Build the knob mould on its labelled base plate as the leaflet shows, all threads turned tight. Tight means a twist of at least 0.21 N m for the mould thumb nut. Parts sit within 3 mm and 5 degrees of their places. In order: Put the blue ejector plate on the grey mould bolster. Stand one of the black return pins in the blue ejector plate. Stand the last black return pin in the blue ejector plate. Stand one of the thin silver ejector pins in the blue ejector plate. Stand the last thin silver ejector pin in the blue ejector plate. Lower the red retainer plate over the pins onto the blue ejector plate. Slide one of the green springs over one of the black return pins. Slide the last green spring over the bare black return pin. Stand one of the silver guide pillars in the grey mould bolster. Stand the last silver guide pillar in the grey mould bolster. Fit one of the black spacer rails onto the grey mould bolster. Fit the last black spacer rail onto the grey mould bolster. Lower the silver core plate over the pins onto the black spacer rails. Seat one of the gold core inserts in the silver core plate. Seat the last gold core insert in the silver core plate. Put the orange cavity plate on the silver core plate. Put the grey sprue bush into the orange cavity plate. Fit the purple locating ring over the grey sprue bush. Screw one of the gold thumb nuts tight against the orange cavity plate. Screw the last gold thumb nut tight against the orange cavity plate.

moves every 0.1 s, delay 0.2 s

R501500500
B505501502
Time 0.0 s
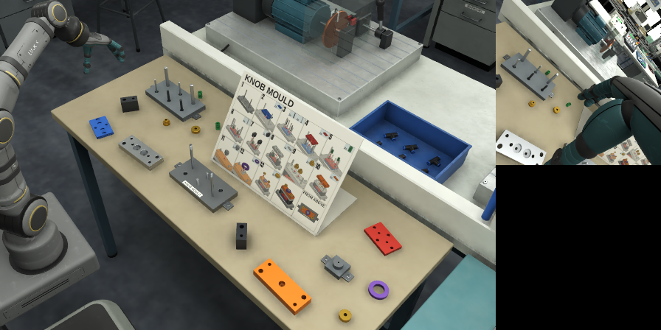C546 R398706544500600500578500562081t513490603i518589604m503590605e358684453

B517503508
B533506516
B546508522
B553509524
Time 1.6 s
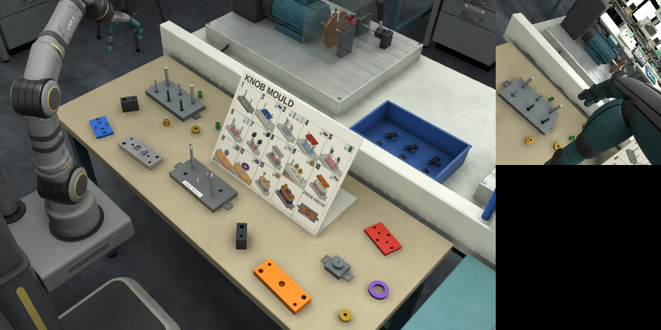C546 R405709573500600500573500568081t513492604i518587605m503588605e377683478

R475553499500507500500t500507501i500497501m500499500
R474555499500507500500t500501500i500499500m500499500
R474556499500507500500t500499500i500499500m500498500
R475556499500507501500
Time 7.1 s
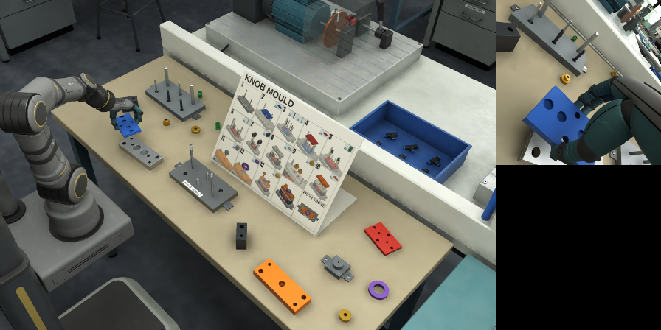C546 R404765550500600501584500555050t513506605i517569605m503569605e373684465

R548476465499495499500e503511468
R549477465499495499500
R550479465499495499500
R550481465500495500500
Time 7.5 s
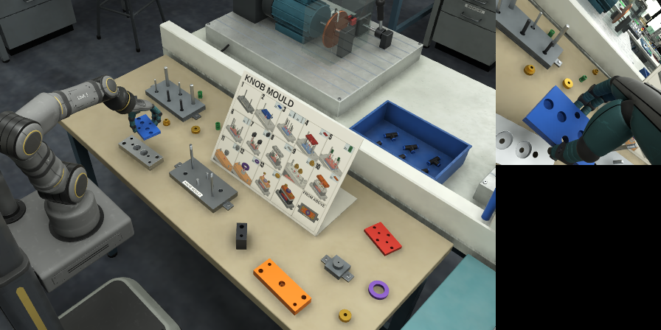C546 R424755536499600501580500560050t513506605i517569605m503569605e373689449

R550484464499495499500
R551486464499495499500e513507487
R552492464499496499500e517506489
R551499464500496500500
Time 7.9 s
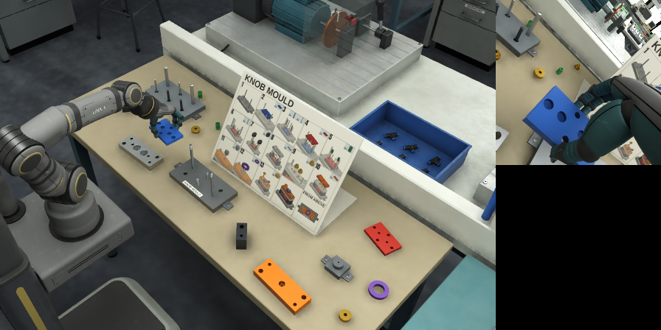C546 R442749523499600501576500565050t513506605i517569605m503569605e376692442

R548512466500496499500
R542525471500496499500
R529541480499497499500
R516551489
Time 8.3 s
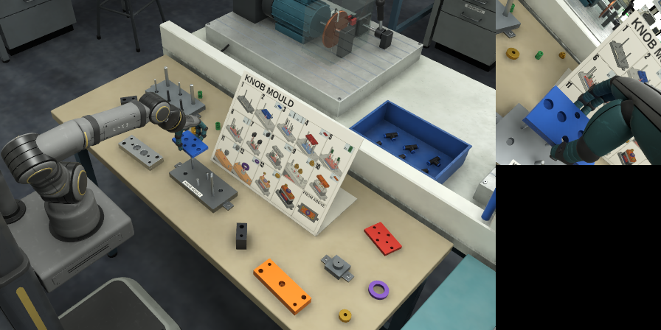C546 R458750512499600501573500569050t513506605i517569605m503569605e382693440

R506550496
R501542500
R500528501
R500516501
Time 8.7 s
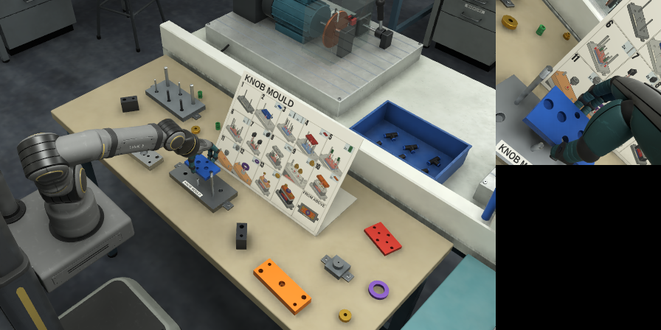C546 R464769507500600501571500570050t513506605i517569605m503569605e390693442

R500506501
hold
hold
hold
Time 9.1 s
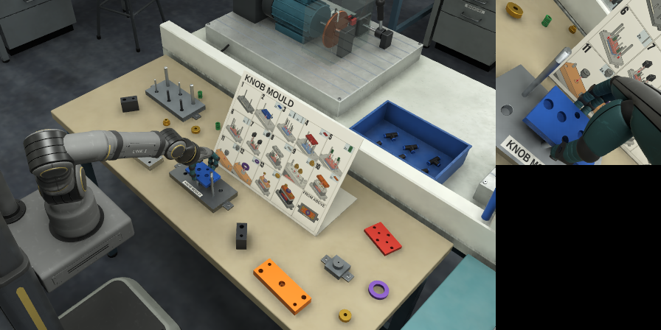C546 R463774508500600500571500570050t513506605i517569605m503569605e391693444

hold
hold
hold
R500500501
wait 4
R500500500
R500501500
R500503500
R500505501
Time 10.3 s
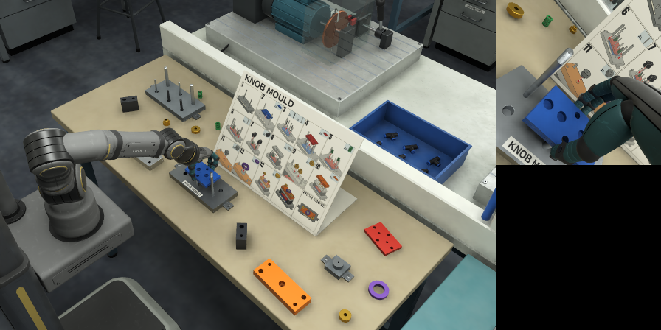C546 R463774508500600500571500570050t513506605i517569605m503569605e391693444

R500506501
R500507501
R501507500
R501506500
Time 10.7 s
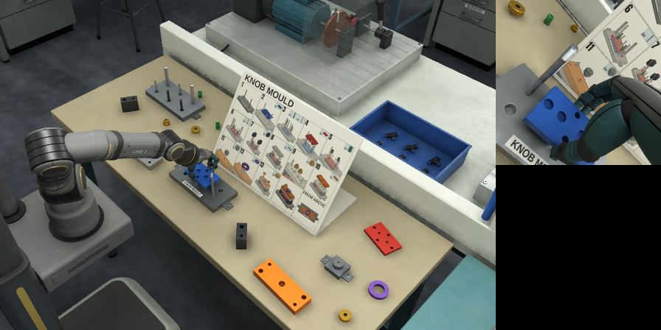C546 R463776508500600500571500570050t513506605i517569605m503569605e392693445

R500506500
R500506500t500529495
R500507500
R501507500
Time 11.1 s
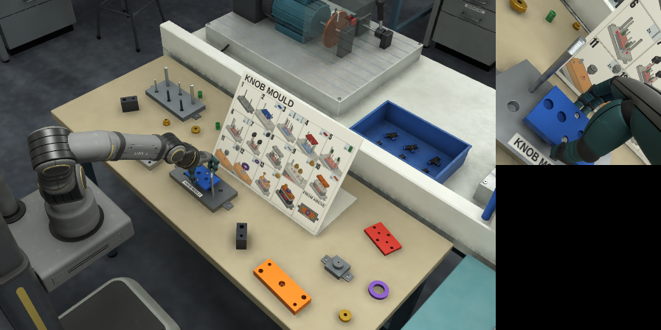C546 R463778508500600500571500570050t513506605i517568605m503569605e393693445

R501506501
R501506500
hold
hold
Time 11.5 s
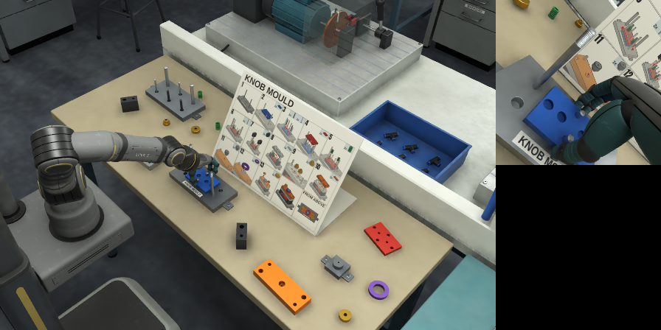C546 R463781508500600500571500570050t512506605i518568605m503569605e394692446

hold
Rt501522497i500486498m500492498
Rt500507500i500495500m500497500
R501499501t500499500i500501500m500501500
R501498500t500499500
Rt500499500i500502500m500502500
R500497500t500499500i500502500m500503500
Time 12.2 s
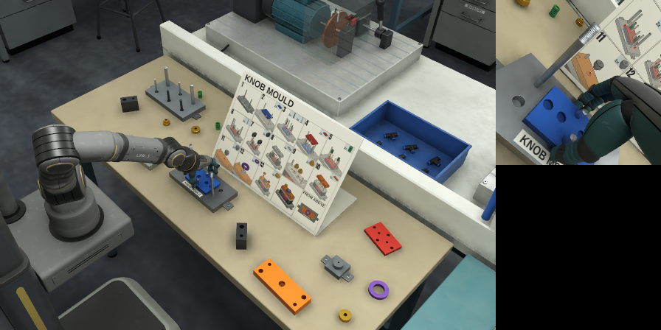C546 R463781508500600500571500570054t512504605i518570605m503570605e394692446

R500493501t500495500i500507500m500507500
R500489501t500495500i500507500m500507500
R500491500t500498500
R500495500
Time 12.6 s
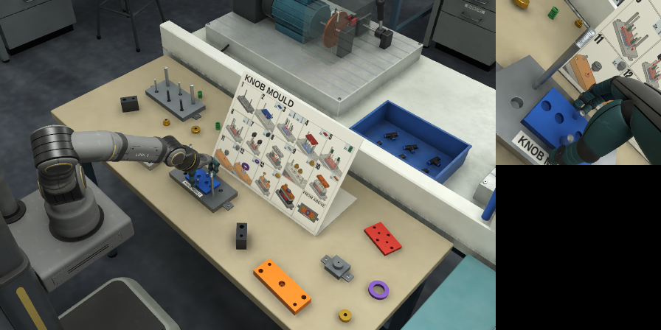C546 R463779508500600500571500570064t512500605i518576605m503576605e393692446

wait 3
Ri500501500m500499500
Rt500498500i498504500m500489498
Rt500494500i497507500m500472486
Rt501491499i496509499m501462467
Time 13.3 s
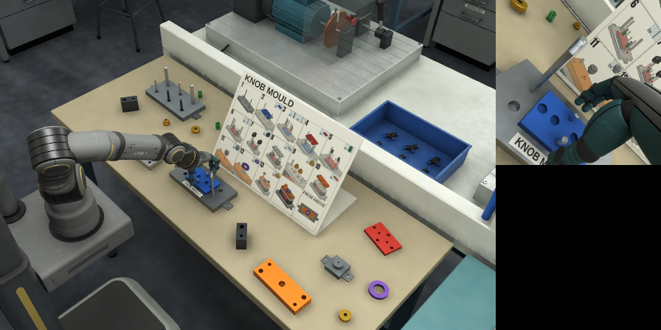C546 R463778508500600500571500570066t512500604i518578605m503578605e392692445

Rt501492498i497507498m502471463
Rm502485474
Rt500497499m501496489
Rm500498494
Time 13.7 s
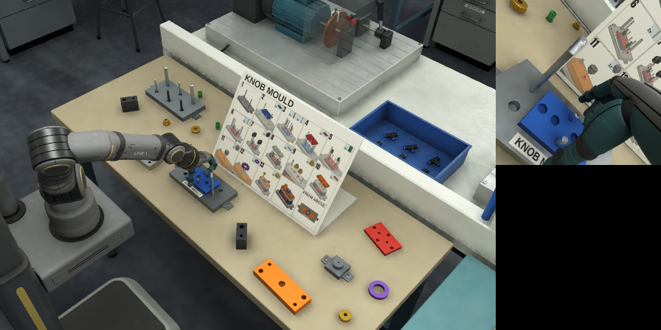C546 R463778508500600500571500570059t513492604i514587605m505539572e392692445

hold
hold
hold
hold
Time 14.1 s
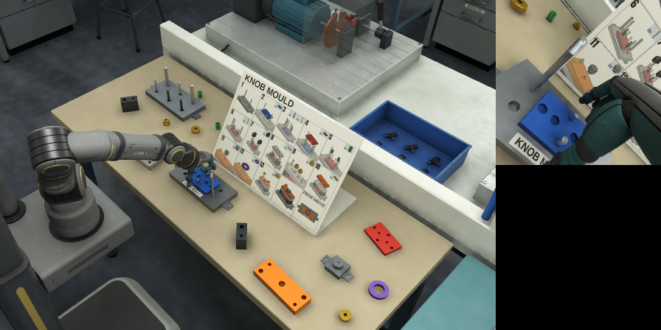C546 R463778508500600500571500570059t513489603i513586605m505536563e393692445

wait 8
R500490503t500508501i499496500e498503494
R498480507t500512497i499491494e494502493
R495469517500499500500t500516492i500489491e491498499
R491466528500498500500t500514487i500492489
R487469539t500511489i500492489
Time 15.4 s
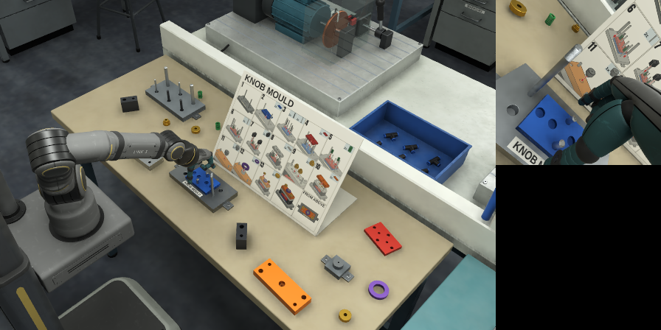C546 R462773509500600500571500570046t513498603i512578605m505536563e391693444

R484474546500497501500t500511493i500490493
R483480549t501510497i501490496
R482483551501497500500t501512499i501491499
R482487552501497500500t501505500i501492500
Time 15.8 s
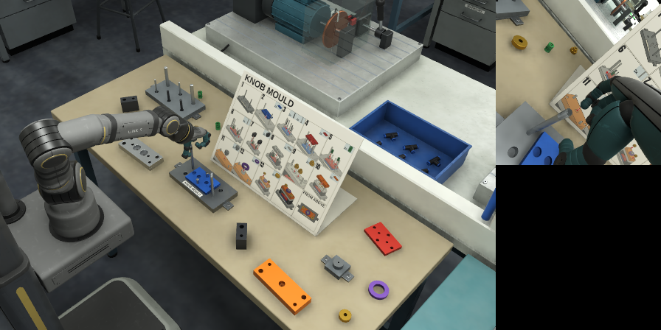C546 R457762523500600500569500572025t513513591i513566592m505536563e389689451

R481490553500497500500t500500499i501497499m500500499
R481493553500497500500t499494500i500498500
R482495552500497500500t500500501i500496500
R484497545t500502501
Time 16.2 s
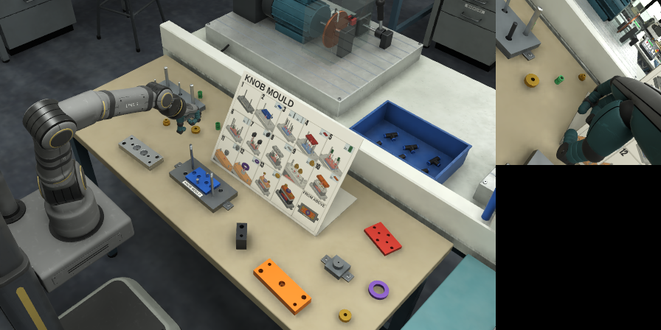C546 R450758542500600500567500574015t514519590i514558591m505536562e389685465

R487499538500498500500
R488498534501498500500t501504499
R487498539501498499500t501504499
R485500546501498499500t500502499i500497499
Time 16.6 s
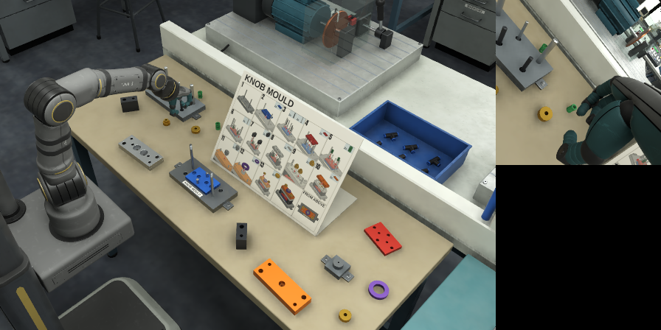C546 R444757558499600499565501576013t514520591i515555592m505536562e382684482

R483504551500498500500t500507497i501492496m500501498
R482506553501497501500t500502500i500500501m500501501
R482508553501497501500t500501501i499502501
R482511552501497500500i499504502
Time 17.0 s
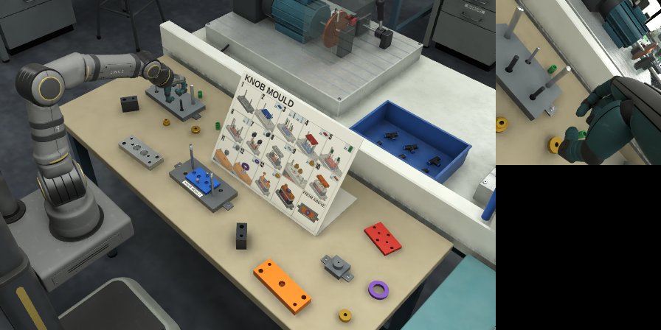C546 R439757575500600499563500578006t514525589i515550590m505536561e373689500

R482515550
R483519547501498500500
R487522537501498500500
R492523524
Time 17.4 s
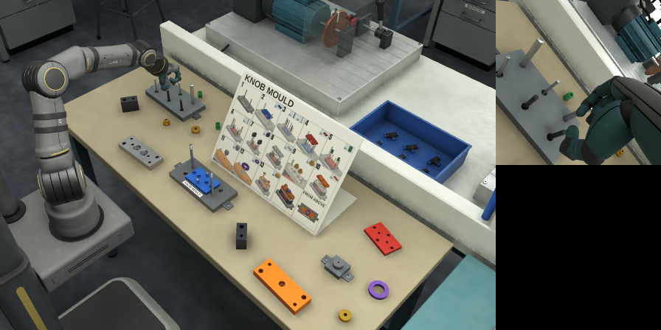C546 R432762594500600499560500580008t514525591i515554592m505537563e371697513

R497519512
R499513504
hold
R501502499
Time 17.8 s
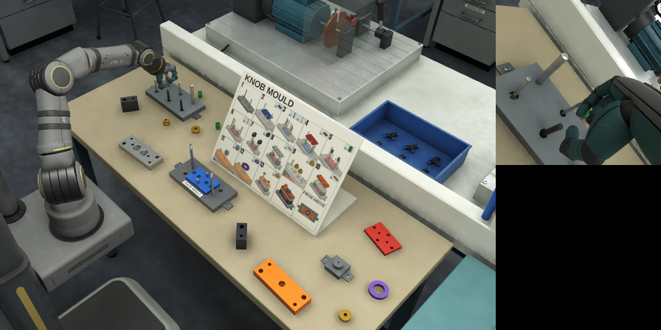C546 R429770603500600500559500581008t514525591i515554592m505537563e371701519

hold
hold
hold
hold
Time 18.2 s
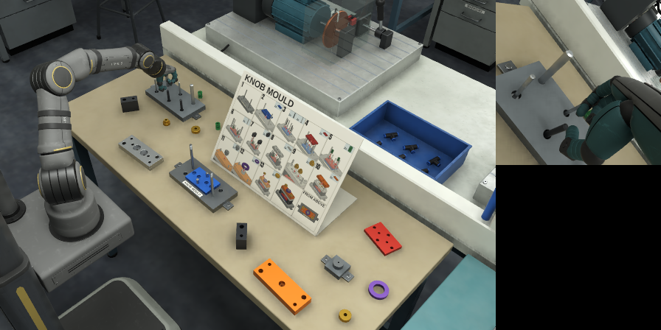C546 R429771603500600500559500581008t514525591i515554592m505537563e371701519

hold
hold
R501499499
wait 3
R500503499
R500507499
R500511499
R501512499
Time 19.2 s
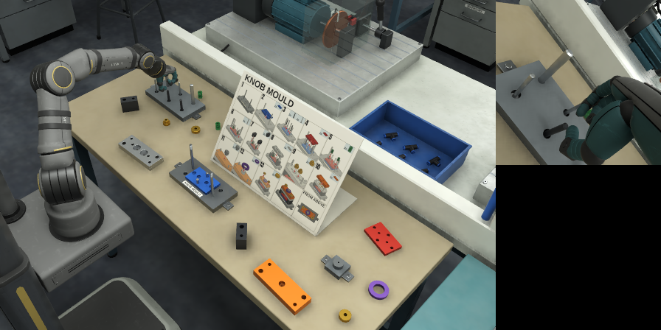C546 R429772602500600500559500581008t514525591i515554592m505537563e371701519

R501511499
R501509499
hold
hold
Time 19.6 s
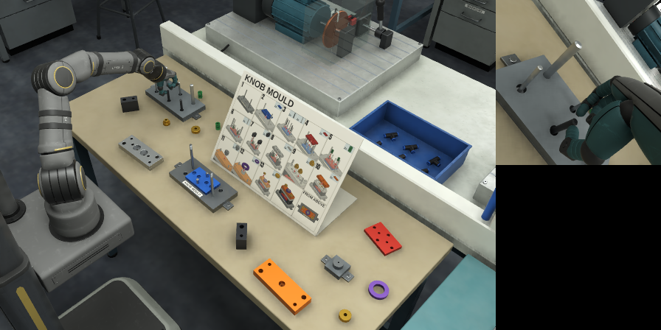C546 R428776602500600500559500581008t514525591i515554592m505537563e372702520

hold
Rt500503500i500497500
Rt501505500i501495500
hold
Rt500503500i500495500
Ri500495500
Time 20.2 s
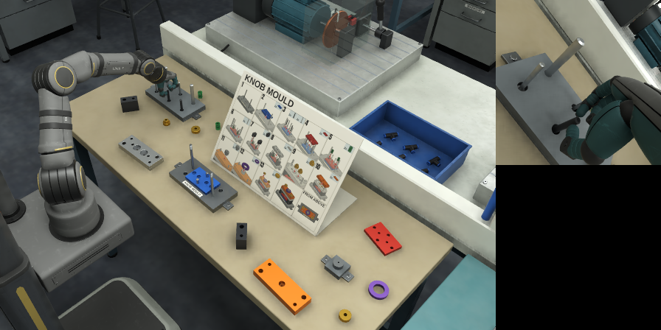C546 R429776602500600500559500581004t515528591i515551592m505537563e372702520

Rt500502500i501495500
Rt500498499i500499499
Rt500501498i500498498m500500498
Rm500500497
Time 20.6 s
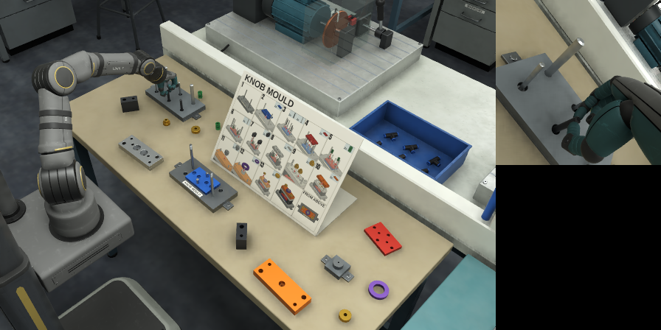C546 R429776602500600500559500581000t515529591i515547592m505537563e372702520

Rt500503499i500497499
Rm500500497
hold
Rm500500498
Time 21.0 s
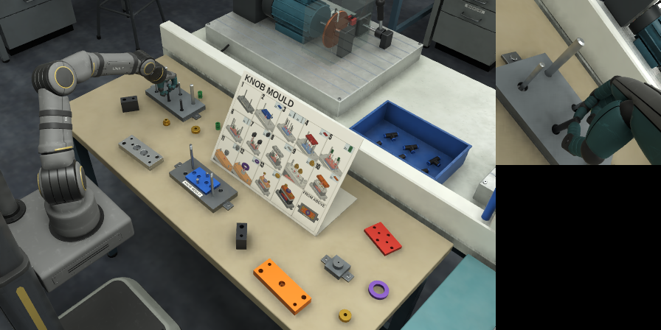C546 R429776602500600500559500581000t514529590i516547591m505537560e372702520

Rt501502499
Rm500499500
Rm500499500
hold
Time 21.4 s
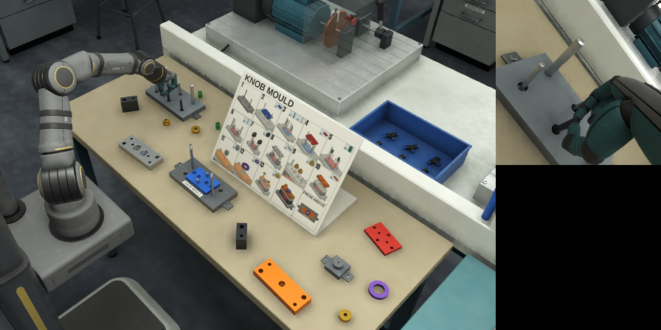C546 R429776602500600500559500581000t515529590i516546592m505537558e372702520

Rm500499500
hold
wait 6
Re509496497
R501500499e515493494
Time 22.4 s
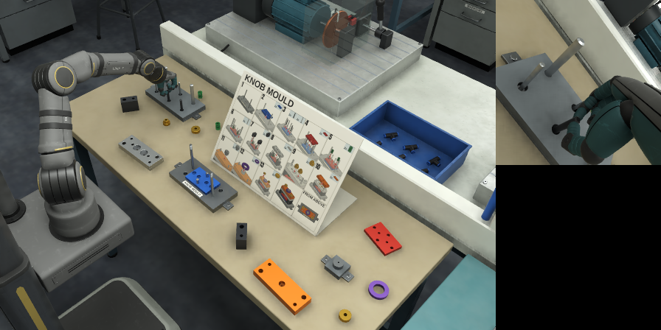C546 R429776602500600500559500581000t515529590i516546592m505536558e372702520

R501500499500500501500e519492492
Re519493492
R500496500e517493491
R500487500e512493491
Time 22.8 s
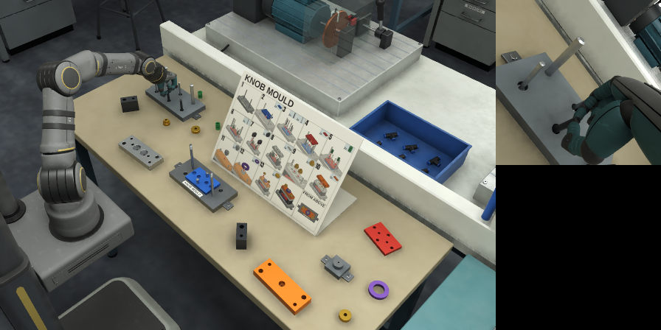C546 R429777602500600500559500581000t515529590i516546592m505536558e376700518

R502477496
R504472484
R507470471501500499500
R506470456
